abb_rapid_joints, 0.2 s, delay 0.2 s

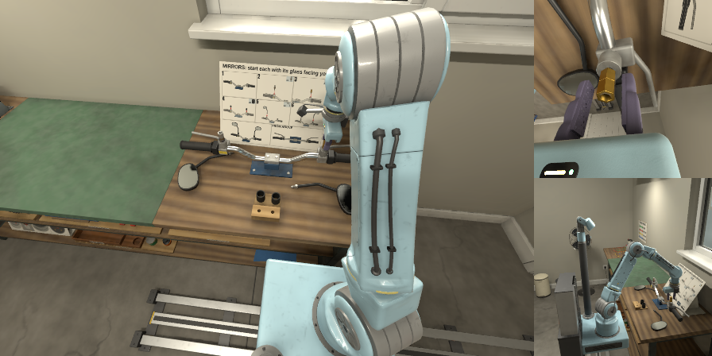R joints -28 29 -29 104 2 60 62, 545 63 157, 1 1 -100, 100 4 1, 35. Torso joints 490. Base. Camera 12 193 648, 58 7 -81, 12 -99 0
MoveAbsJ [-28.1,28.9,-28.8,103.7,2.0,60.2,62.4], vmax, fine, tool0;
g_MoveTo 34.6;
Set_torso [490.1];
Set_base [0.0,0.0,0.0];

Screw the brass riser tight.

MoveAbsJ [-19.4,26.4,-14.2,104.7,-6.7,58.2,19.7], vmax, fine, tool0;
